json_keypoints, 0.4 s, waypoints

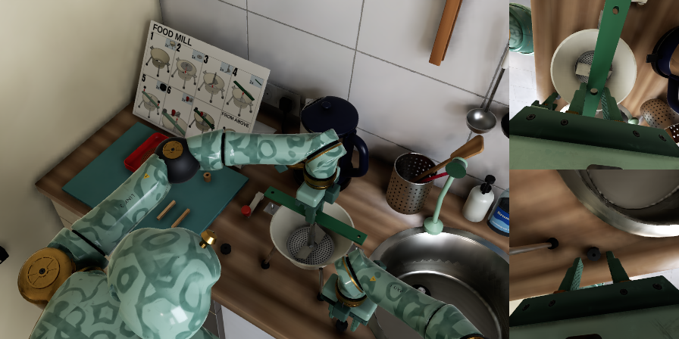R 417 -184 44, 0 1 -100, -3 -100 -1, 44. L 538 -26 190, -1 1 -100, 100 1 -1, 27. Base. Camera -131 -329 1186, 53 37 -76, 56 -83 -1
{"right": {"points": [416.5, -184.6, 164.3, 417.7, -151.5, 44.6, 415.8, -215.6, 44.0]}, "left": {"points": [538.3, -26.8, 310.5, 561.3, -25.8, 190.3, 513.8, -26.2, 190.6]}, "base": [0.0, 0.0, 0.000]}

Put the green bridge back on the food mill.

{"right": {"points": [416.4, -184.6, 164.3, 417.7, -151.5, 44.5, 415.7, -215.6, 44.0]}, "left": {"points": [536.2, -26.7, 283.6, 546.8, -26.0, 163.6, 526.8, -26.2, 163.5]}, "base": [0.0, 0.1, 0.000]}
